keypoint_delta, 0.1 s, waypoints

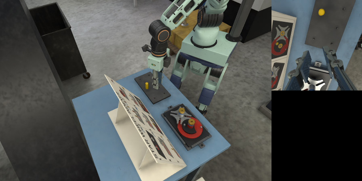R 64 639 598, 0 100 0, 52 0 85, 30. Base. Camera 1655, -5 76 65, 100 7 0

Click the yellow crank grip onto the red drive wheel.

R454527567516501494480501507 B500500500
